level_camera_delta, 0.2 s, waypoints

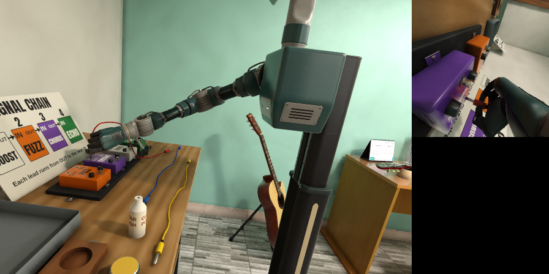R -405 307 789, -92 39 6, -6 0 -100, 2, tips 19 34 106, 19 57 108, 6 45 63, -10 43 56, -22 42 51. Base. Camera 399, 3 26 97, 99 -12 0

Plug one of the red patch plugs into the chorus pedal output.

R501502500500500500498t501505498i501493496m500500500r500500500l500500500
